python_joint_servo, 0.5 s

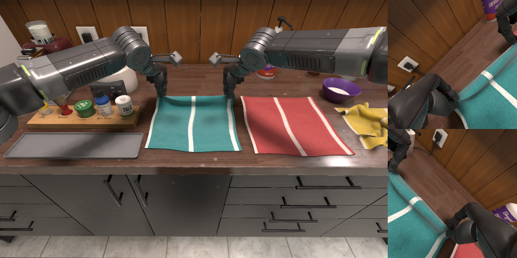R joints 119 23 -123 74 90 -44 45, 669 -121 972, 4 0 -100, 98 18 4, 1, tips 15 37 126, 21 53 126, 8 52 126, -10 43 56, -22 42 51. L joints 102 26 -92 72 70 -62 41, 671 109 973, 4 -1 -100, -98 18 -4, 0, tips 15 -37 125, 23 -49 125, 4 -49 124, -10 -43 56, -22 -41 51. Torso joints 238. Base. Head 0 39. Camera 126 0 1330, 71 0 -70, 0 -100 0
right.servo_j([2.077, 0.399, -2.143, 1.286, 1.577, -0.771, 0.786])
right.gripper.move(0.001)
right.move_thumb(0.015, 0.037, 0.126)
right.move_index(0.021, 0.053, 0.126)
right.move_middle(0.008, 0.052, 0.126)
right.move_ring(-0.010, 0.043, 0.056)
right.move_little(-0.022, 0.042, 0.051)
left.servo_j([1.777, 0.456, -1.602, 1.264, 1.228, -1.074, 0.724])
left.gripper.move(0.000)
left.move_thumb(0.015, -0.037, 0.125)
left.move_index(0.023, -0.049, 0.125)
left.move_middle(0.004, -0.049, 0.124)
left.move_ring(-0.010, -0.043, 0.056)
left.move_little(-0.022, -0.041, 0.051)
torso.move(0.238)
base.move(0.000, 0.000, 0.000)
head.move(-0.002, 0.681)

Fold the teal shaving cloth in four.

right.servo_j([2.086, 0.407, -2.146, 1.309, 1.568, -0.774, 0.803])
right.gripper.move(0.000)
right.move_thumb(0.018, 0.071, 0.110)
right.move_index(0.019, 0.034, 0.118)
right.move_middle(0.005, 0.038, 0.117)
right.move_ring(-0.011, 0.044, 0.055)
right.move_little(-0.021, 0.042, 0.051)
left.servo_j([1.791, 0.468, -1.620, 1.294, 1.229, -1.073, 0.747])
left.move_thumb(0.018, -0.068, 0.111)
left.move_index(0.019, -0.034, 0.119)
left.move_middle(0.005, -0.037, 0.117)
left.move_ring(-0.010, -0.044, 0.056)
left.move_little(-0.021, -0.041, 0.051)
torso.move(0.240)
